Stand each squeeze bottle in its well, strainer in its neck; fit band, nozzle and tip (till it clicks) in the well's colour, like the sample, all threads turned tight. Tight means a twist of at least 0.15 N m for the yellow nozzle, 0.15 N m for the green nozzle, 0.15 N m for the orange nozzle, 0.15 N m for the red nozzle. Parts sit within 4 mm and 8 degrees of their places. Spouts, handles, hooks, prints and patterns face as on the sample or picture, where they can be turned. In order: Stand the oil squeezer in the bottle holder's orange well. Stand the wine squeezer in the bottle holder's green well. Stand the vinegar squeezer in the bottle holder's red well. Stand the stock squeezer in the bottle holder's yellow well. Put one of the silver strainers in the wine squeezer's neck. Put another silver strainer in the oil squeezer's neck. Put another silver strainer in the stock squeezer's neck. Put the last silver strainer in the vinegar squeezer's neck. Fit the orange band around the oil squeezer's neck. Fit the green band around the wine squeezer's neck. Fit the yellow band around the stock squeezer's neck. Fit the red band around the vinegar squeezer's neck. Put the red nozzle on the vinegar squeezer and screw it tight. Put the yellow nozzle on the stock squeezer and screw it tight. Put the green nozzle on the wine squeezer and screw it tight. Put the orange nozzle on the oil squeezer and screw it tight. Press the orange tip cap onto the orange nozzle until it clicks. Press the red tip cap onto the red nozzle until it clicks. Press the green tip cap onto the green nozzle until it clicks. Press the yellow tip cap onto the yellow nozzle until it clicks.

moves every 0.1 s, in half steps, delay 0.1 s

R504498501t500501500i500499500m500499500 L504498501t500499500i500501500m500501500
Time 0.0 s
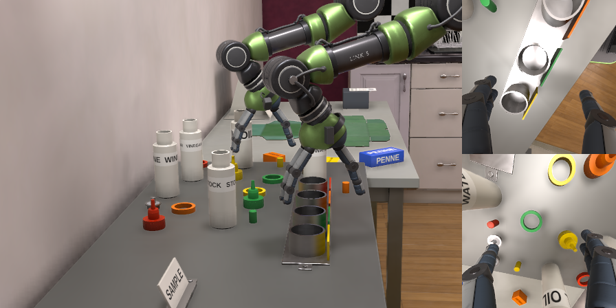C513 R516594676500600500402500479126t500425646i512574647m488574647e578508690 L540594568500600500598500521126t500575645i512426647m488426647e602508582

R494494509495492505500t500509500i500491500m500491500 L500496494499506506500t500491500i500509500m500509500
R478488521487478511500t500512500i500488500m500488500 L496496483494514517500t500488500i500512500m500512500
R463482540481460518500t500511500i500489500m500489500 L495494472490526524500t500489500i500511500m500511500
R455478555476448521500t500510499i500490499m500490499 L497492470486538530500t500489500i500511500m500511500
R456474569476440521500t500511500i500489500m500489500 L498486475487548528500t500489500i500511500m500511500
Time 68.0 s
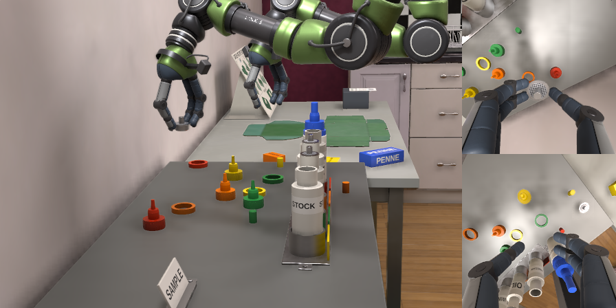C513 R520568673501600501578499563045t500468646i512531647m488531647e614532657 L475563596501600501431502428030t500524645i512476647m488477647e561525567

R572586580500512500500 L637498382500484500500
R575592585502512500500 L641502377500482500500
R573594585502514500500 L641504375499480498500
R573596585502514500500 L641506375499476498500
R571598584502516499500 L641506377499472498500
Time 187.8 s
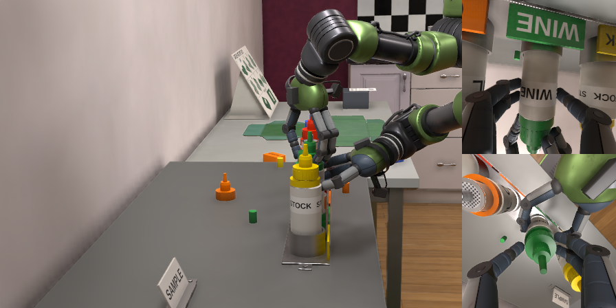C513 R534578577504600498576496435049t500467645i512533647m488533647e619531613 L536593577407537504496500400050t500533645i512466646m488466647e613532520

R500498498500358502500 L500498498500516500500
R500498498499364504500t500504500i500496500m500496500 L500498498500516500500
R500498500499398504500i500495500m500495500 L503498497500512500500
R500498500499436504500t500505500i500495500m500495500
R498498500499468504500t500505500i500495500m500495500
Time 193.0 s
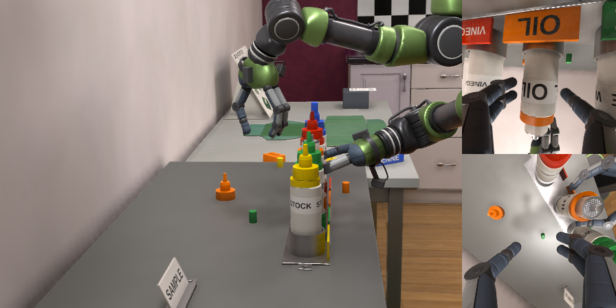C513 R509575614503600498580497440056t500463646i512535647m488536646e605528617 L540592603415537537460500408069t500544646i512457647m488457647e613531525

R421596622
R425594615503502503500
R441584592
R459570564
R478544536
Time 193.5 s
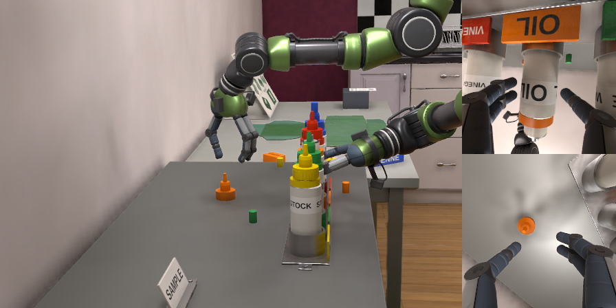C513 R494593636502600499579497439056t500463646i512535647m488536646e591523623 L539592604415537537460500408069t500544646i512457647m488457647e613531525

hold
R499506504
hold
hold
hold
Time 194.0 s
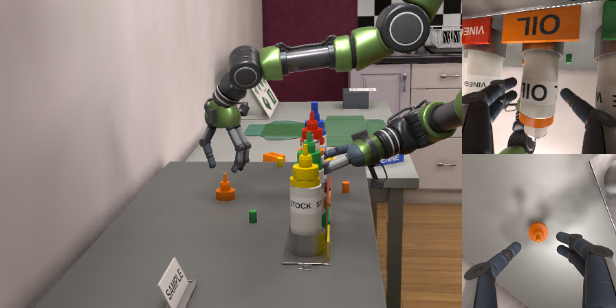C513 R492597639501600499579498439056t500463646i512535647m488536646e589522623 L540592603415537537460500408069t500544646i512457647m488457647e613531525

hold
R499524498
R498550500
R498570500
R500576500t500503500i500498500m500497500
R500566500t500504499i500497500
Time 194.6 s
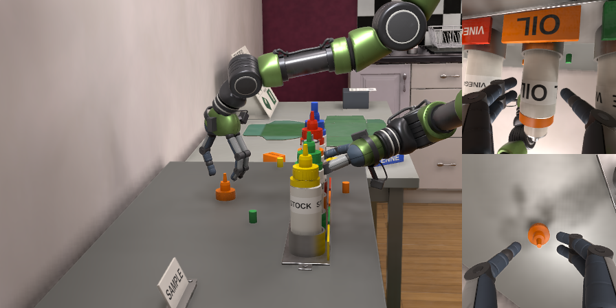C513 R491605639502600499579498439056t500463646i512535647m488536646e585520624 L540592603415537537460500408069t500544646i512457647m488457647e613531525

R502552499t500503500i500497500
R502532499t500505500i500495500m500495500
Rt500505500i500495500m500495500
R502506499t500505500i500495500m500495500
Rt500505500i500495500m500495500
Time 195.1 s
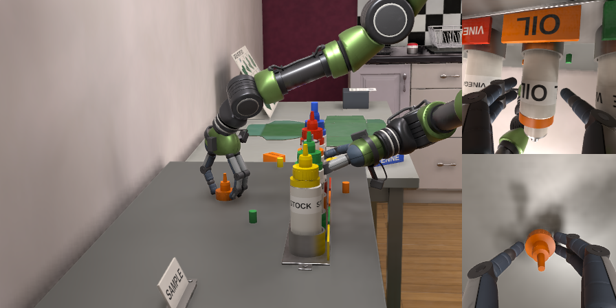C513 R491613639502600499579498439043t500469646i512530647m488530647e581517624 L540592604415537537460500408069t500544646i512457647m488457647e613531525

Rt500505500i500495500m500495500
R502496499t500503499i500498499m500498499
R505478497t500508498i500495499m500495499
R508452494t500512496i500491498m500491498
R520418485498496500500t500513496i500490498m500490498
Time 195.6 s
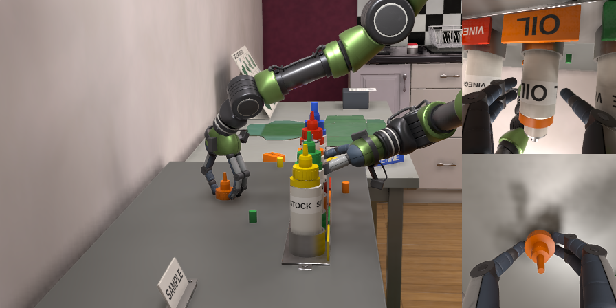C513 R492611639501600499579498439038t500472645i512528647m488528646e583518624 L540592603415537537460500408069t500544646i512457647m488457647e613531525

R537392470498492500500t500513496i500489497m500489497
R562378452498484500500t500512497
R581374434500476500500
R596380423500470498500
R606388416500466498500
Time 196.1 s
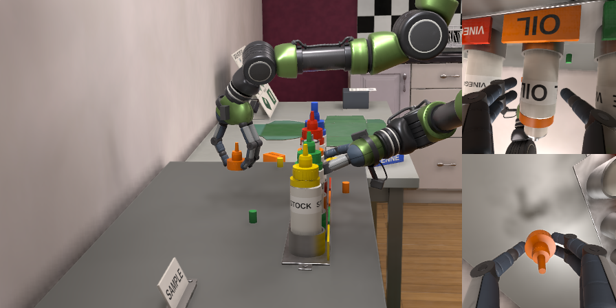C513 R502590630501600499585499448038t500473645i512527646m488528646e603527621 L540592603415537537460500408069t500544646i512457647m488457647e613531525

R611394413499464498500
R614398409499462498500
R614400409499460498500
R614406409499460496500
R609422414499462498500
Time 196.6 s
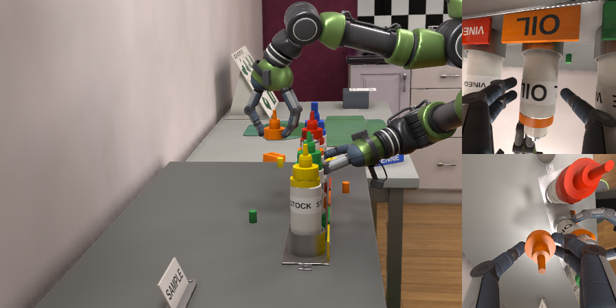C513 R524570614502600500595498470038t500473645i512527646m488528646e623532620 L540592603415537537460500408069t500544646i512457647m488457647e613531525

R596446423499466498500
R572480444500476498500
R547508462500484498500
R523518481
hold
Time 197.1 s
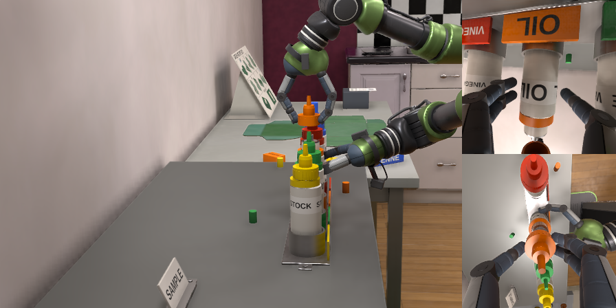C513 R537565603503600500599497486038t500473645i512527646m488528646e634532621 L540592603415537537460500408069t500544646i512457647m488457647e613531525

hold
R503502497498500500500
hold
hold
R502498499
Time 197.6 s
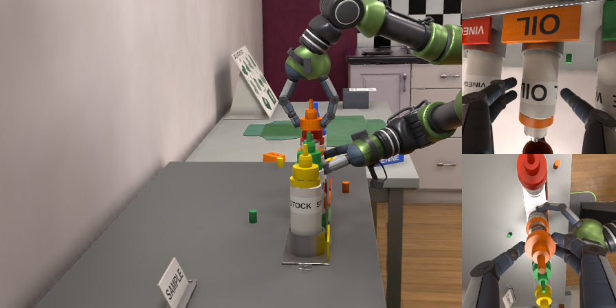C513 R538566603503600499599497487038t500473645i512527646m488528646e634532622 L540592603415537537460500408069t500544646i512457647m488457647e613531525

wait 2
R500508506
R501520513
R501532513
R502536507
R501532502
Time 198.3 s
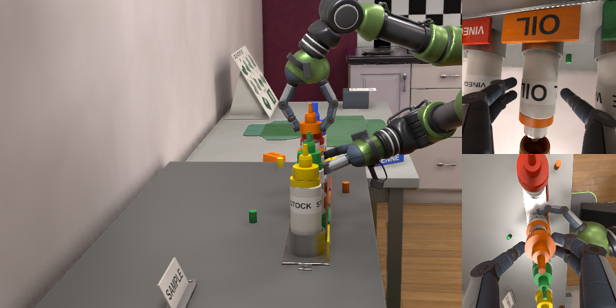C513 R537570604503600499599496487038t500473645i512527646m488528646e635532622 L540592603415537537460500408069t500544646i512457647m488457647e613531525

R502526499
R502524499
R502526499
R502520499
R502512499
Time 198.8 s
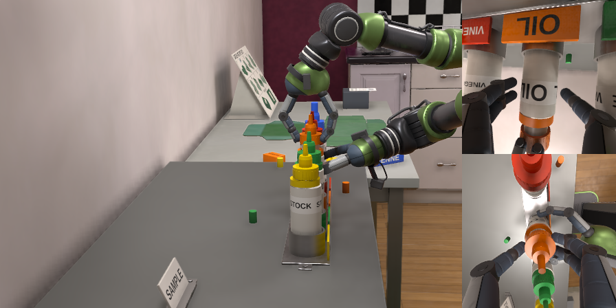C513 R537575605503600499599496487038t500473645i512527646m488528646e636532622 L540592603415537537460500408069t500544646i512457647m488457647e613531525

hold
hold
R502502500502520500500 L500500500t500496500i500504500m500504500
R502502500500542500500 Li500505500m500505500
R502502500500580500500 L498500500t500496500i500505500
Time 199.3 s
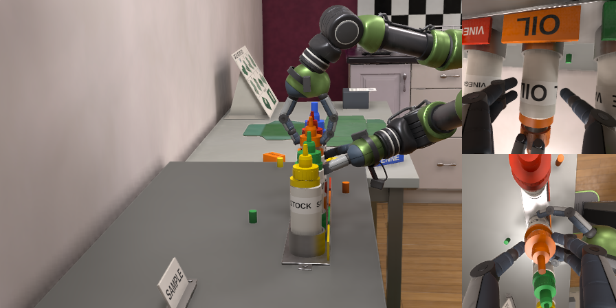C513 R537576605503600499598497479037t500473645i512527646m488528646e636532622 L540592604415537537460500408064t500541646i512460647m488460647e613531525

R502502500500612500500 L500500500t500495500i500505500m500505500
R504502501500634500500 Lt500495500i500505500m500505500
R504502501502644500500 Lt500495500i500505500m500505500
R504502501502648500500 Lt500495500i500505500m500505500
R502502500502644500500t500509498i500492498m500492498 Lt500500499i500501500m500505500
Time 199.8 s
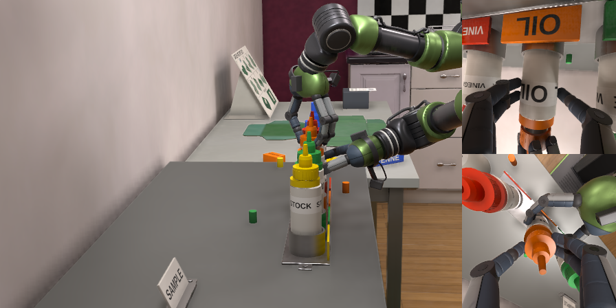C513 R538576605502600496551496414037t500473645i512527646m488528646e627532619 L539593604415537537460500408053t500536646i512465647m488466647e613531526

R502502500502610500500t500503500i500497500m500497500 Lt500497499i500502499m500502499
R502502500502562499500t500499500i500501500m500501500 Lt500492498i500506499m500505499
R502500500500486498500t500498500i500502500m500502500 Lt500486497i500509498m500508498
R500498500500420498500t500497500i500503500m500503500 L502498499500502500500t500485497i500511498m500510498
R500498498500372500500t500496500i500504500m500504500 L502498499m500511498
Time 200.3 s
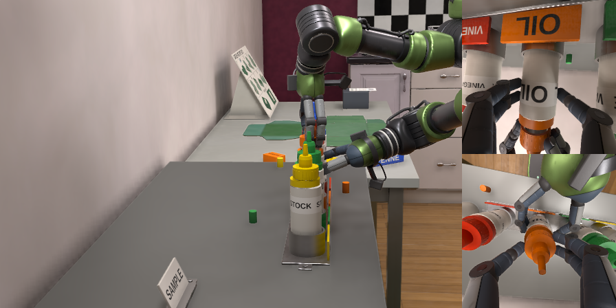C513 R538576605501600496523496403043t500470645i512530647m488530646e622531618 L539593604415537537460500408051t500534645i512466646m488467647e613531526

R500496498500350500500m500503500 L502498499500504500500
R500496498501342502500t500497500
R500496498501346502500t500504500i500496500m500496500 L500498498500504500500
R498496500501382504500i500495500 L500500498
R498496500501428504500i500495500m500495500
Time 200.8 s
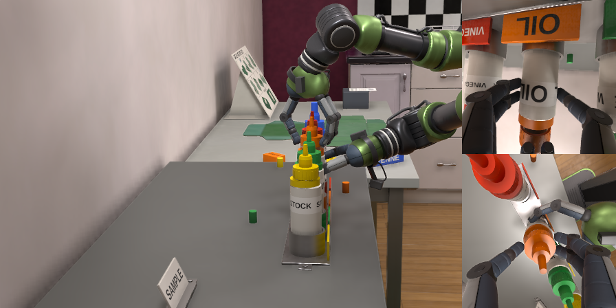C513 R538576604505600499594495466043t500470645i512530647m488530646e634532622 L539592604416538539458500409050t500534645i512466646m488467647e613531524

R498498500499466504500t500504500i500495500m500495500
R500498498500494502500t500500501i500499500m500501500 L502500499502498500500
R502500500500544500500t500505499i500496499m500497499 L504500501502486500500
R504500501500594500500t500510497i500493498m500493498 L504500501500472500500
R504500501500634500500t500513496i500490498m500490498 L505500505500460500500
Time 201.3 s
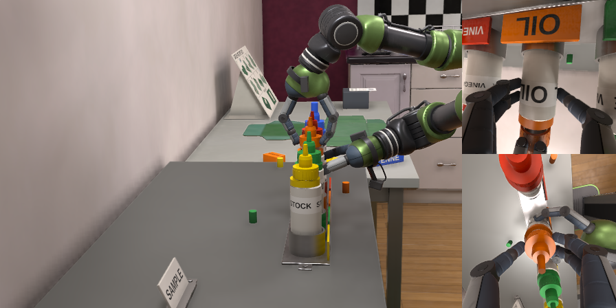C513 R538576605504600498593496462039t500472645i512528647m488528646e634532622 L539593604414537535463501407050t500534645i512466646m488467647e612531527

R503500503502654500500i500490498m500490498 L505498505500456500500
R501500502502660500500t500512497i500489498m500489498 L502498507500454500500
R501498502502656500500t500509497i500492498m500492498 L502498507500454500500
R502498500502618500500t500503499i500497499m500497499 L503498505500466500500
R502498499502566500500t500499500i500501500m500501500 L504498501498482500500
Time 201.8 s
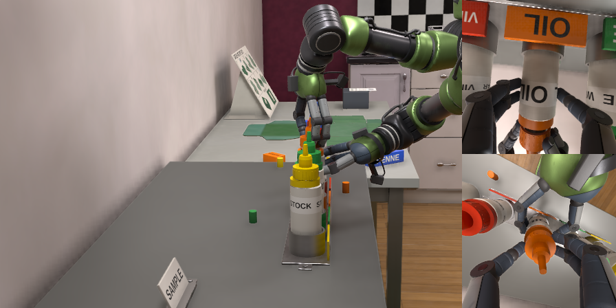C513 R538576605501600496518496402038t500472645i512528646m488528646e622531617 L539593604408537509491501400050t500534645i512466646m488467647e609525546

R500498498502486500500t500498500i500503500m500503500 L503498497498506500500
R501498496502418500500t500497500i500504500m500504500 L502498492500524500500
R501498496500370500500t500496500i500504500m500504500 L502498490500538500500
R501498496500348500500 L501498490500544500500
R499498498500342502500t500497500 L500498492500548500500
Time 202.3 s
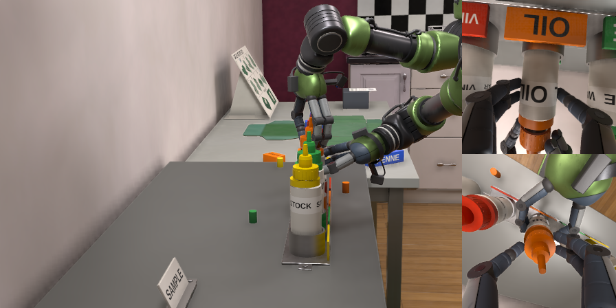C513 R538576605503600496558495419047t500468645i512533646m488533646e627532619 L540593604410538521478500402050t500534645i512466646m488467647e610528537

R497498497501346502500t500503500i500496500m500496500 L498498493500546502500
R496498499501384504500i500495500 L499498496500534502500
R498496500501428504500m500496500 L501498496
R500496500501466504500t500504500i500495500m500496500
R502498500500494502500i500500501m500496500
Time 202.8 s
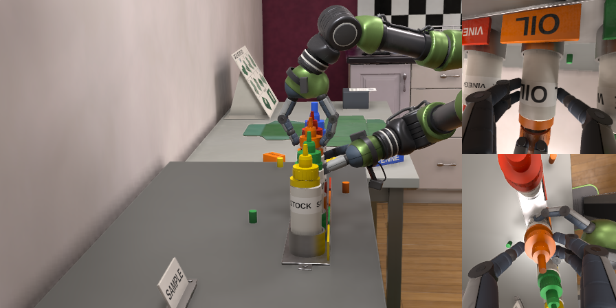C513 R537576604504600500598496478041t500471645i512529647m488529646e635532622 L539592604416537539458500409050t500534645i512466646m488467647e613531524

R504500501500544500500t500499500i500499500m500501500 L504500501502488500500
R504500501500594500500t500504499i500495498m500497499 L503500503502472500500
R504500501500634500500t500509498i500491498m500492499 L503500505500460500500
R502500500501652502500t500513497i500490498m500489498 L503500505500454500500
R502498500501660502500 L504498507500454500500
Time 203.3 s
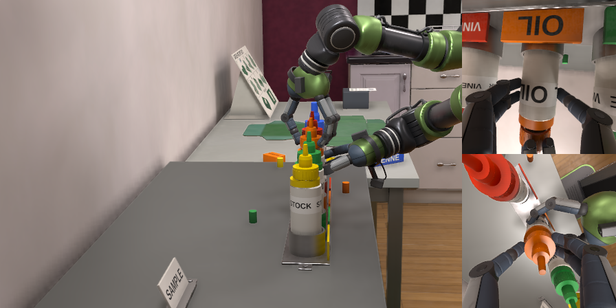C513 R538576605504600497578495437039t500472645i512527646m488528646e632532621 L539593604411537527471500404050t500534645i512466646m488467647e612530531

R502498500502656500500t500510498i500493499m500492499 L505498505500454500500
R502498500502618500500t500503499i500498499m500498499 L503498503500466500500
R500498500502566500500t500499500i500501500m500501500 L504498501500482500500
R500498498502488500500t500497500i500502500m500502500 L503498497500506500500
R501498496500420500500t500496500i500503500m500503500 L503498495500524500500
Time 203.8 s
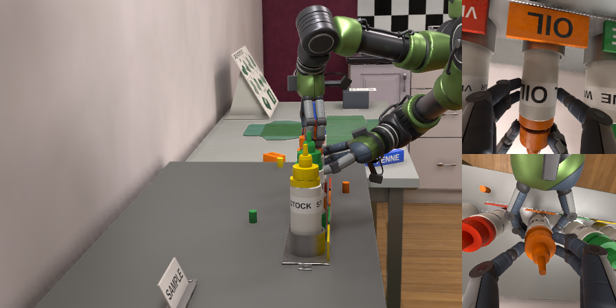C513 R538576605500600496511496401041t500470645i512529647m488529647e621531617 L539593604407537507492500400050t500534645i512466646m488467647e608524548

R501498496500370498500t500496500i500504500m500504500 L502498490500538500500
R501498496502348500500 L501498490500544500500
R499498498502340500500 L501498490500548500500
R499498498501346502500t500504501i500496500m500496500 L498498491500546500500
R498498500501384504500i500495500m500495500 L500498494500534502500
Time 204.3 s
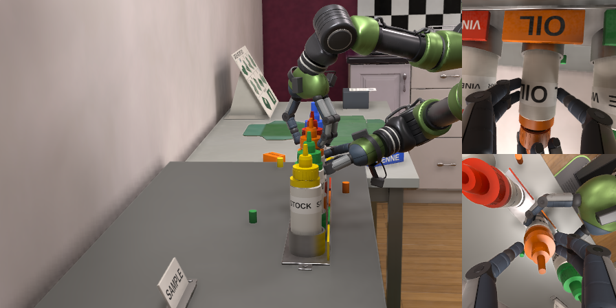C513 R538576604505600498587495451047t500467645i512532647m488532647e632532621 L539593604413538532466500406050t500534645i512466646m488467647e612530529

R498498500501428504500t500504500i500495500m500495500 L500498498500520502500
R500498500499466504500t500505500i500495500m500495500
R502498500500494502500t500502500i500501500m500501500 L502498500500500500500
R502500500500544500500t500505499i500496499m500497499 L504500501500486500500
R504500501500594500500t500509497i500492498m500493498 L504500501500472500500
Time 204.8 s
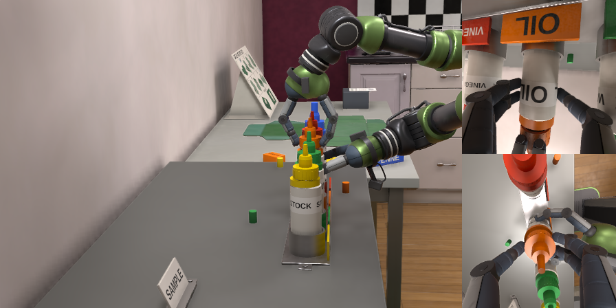C513 R537576605503600499598497478041t500471646i512529647m488529647e636532622 L539593604416537539458500409050t500534645i512466646m488467647e613531524

R504500501500634500500t500513496i500489497m500489497 L505500503500460500500
R502498500500654500500 L503500505500456500500
R502498500502660500500i500489498m500489498 L502498507500454500500
R502498500502656500500t500509498i500492499m500492499 L503498505500454500500
R502498500504618501500t500503500i500497500m500498500 L503498503500466500500
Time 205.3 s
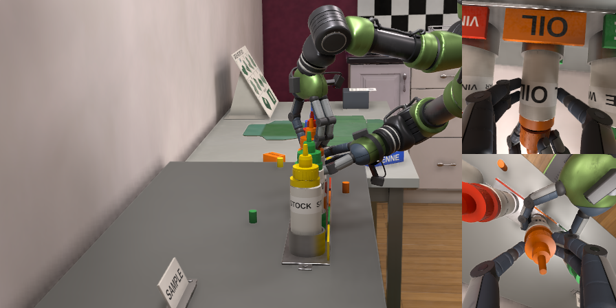C513 R538577605502600496535495406038t500473645i512528647m488528646e624532618 L539593604408537514485500401050t500534645i512466646m488467647e609526542

R502498500502566500500t500499500i500501500m500501500 L504498501500482500500
R500498498502486500500t500498500i500502500m500502500 L502498499500506500500
R501498496500418500500t500497500i500503500m500503500 L501498494500524500500
R501498496500370500500t500496500i500504500m500504500 L502498490500538500500
R501498496500348500500m500503500 L501498490500544500500
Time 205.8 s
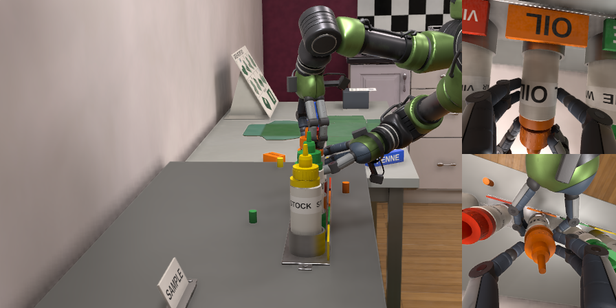C513 R538577605502600496540496409045t500469645i512531647m488531647e625532619 L539593604408537515483500401050t500534645i512466646m488467647e610527541

R499498498501342502500t500497500 L500498492500546500500
R499498498501346502500t500504500i500495500m500495500 L498498491500546500500
R496496499501384504500m500495500 L500498494500534502500
R498496500501426504500i500495500m500495500 L501498496
Rt500499500i500495500m500499500
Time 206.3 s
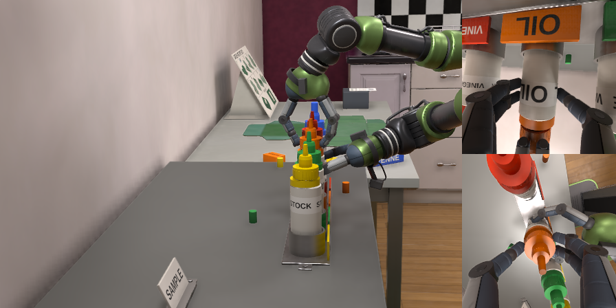C513 R537576604504600499597496475041t500471645i512529647m488529647e635532622 L539593603416537538459500409050t500534645i512466646m488467647e613531525

Rt500502499i500497499m500498499
Rt500508498i500494498m500494499
Rt500513497i500491498m500491498
Rt500513497i500490498m500491498
Ri500489498m500490498
Ri500488497
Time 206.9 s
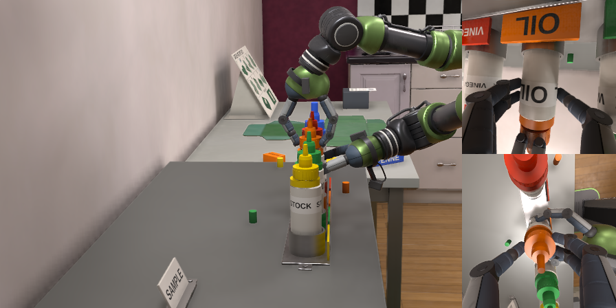C513 R537576605503600500598497480038t500473645i512528647m488527646e636532622 L539592604416537539458500409050t500534645i512466646m488467647e613531524

hold
R502500499500526500500t500512497m500489498 L502500500500492500500
R502500500500572500500 L504500501500480500500t500487498i500512498m500512497
R502500500500616500500 L503500503500466500500
R502500500500646500500 L503500505500458500500
R501500502502658500500 L502500507500454500500
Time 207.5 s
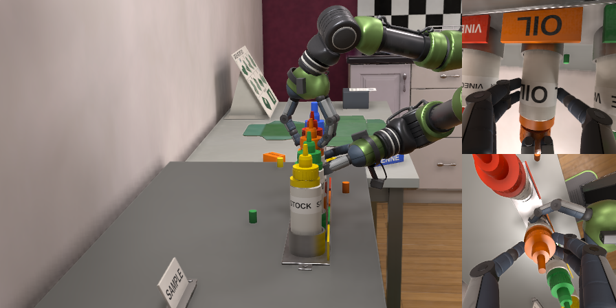C513 R538577605504600497578496438038t500473645i512527647m488527647e631532621 L539593604411537527470500404050t500534645i512466646m488467646e611529532

R501500502501662502500 L502498507500452500500
R502498500502638500500t500506499i500494499m500495499 L503498505500460500500
R502498500502596500500t500499500i500499500m500499500 L502498500500472498500
R502498500502526500500t500498500i500502500m500502500 L502498499500494498500
R500498498500450500500t500497500i500503500m500503500 L501498494500516500500
